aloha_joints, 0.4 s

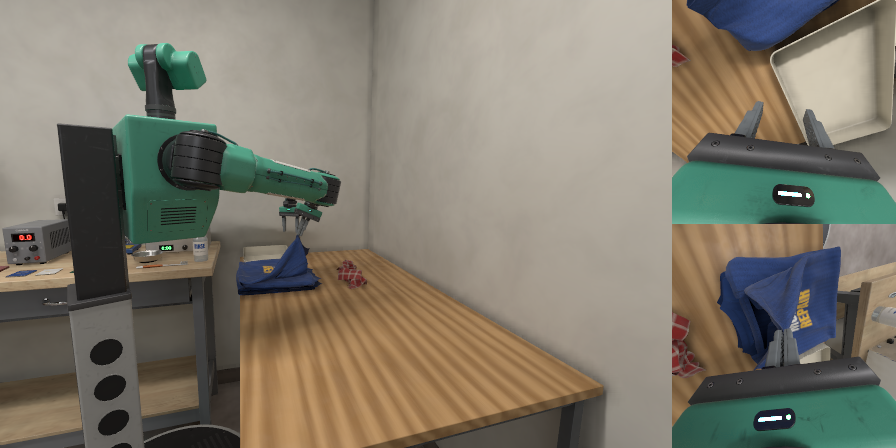R joints 79 -4 -85 55 -79 92 -7, 600 142 229, -36 15 -92, -84 37 39, 2. L joints 87 44 -101 66 93 -77 -126, 718 405 194, 0 0 -100, -54 84 0, 60. Torso joints 746. Base. Camera -156 -997 477, 64 76 -15, 76 -64 1
[1.516, 0.776, -1.755, 1.150, 1.626, -1.349, -2.195, 0.54, 1.387, -0.079, -1.477, 0.955, -1.387, 1.604, -0.127, 0.02, 0.746, 0.000, 0.000, 0.000]

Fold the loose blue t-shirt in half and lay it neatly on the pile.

[1.516, 0.776, -1.755, 1.150, 1.626, -1.349, -2.195, 0.54, 1.370, -0.086, -1.487, 0.917, -1.396, 1.593, -0.161, 0.04, 0.746, 0.000, 0.000, 0.000]
